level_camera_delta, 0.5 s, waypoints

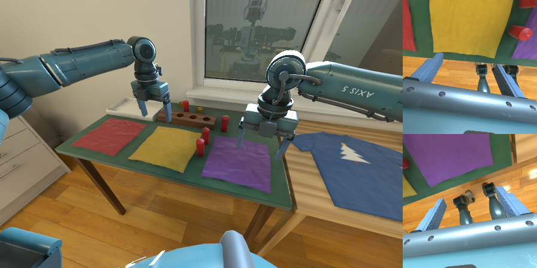R 160 285 290, 0 100 0, 92 0 -39, 95. L -164 275 452, 0 100 0, 92 0 -39, 96. Base. Camera 485, 0 62 78, 100 0 0

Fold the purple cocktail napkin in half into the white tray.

R525515525500543500490 L560520500500543499490
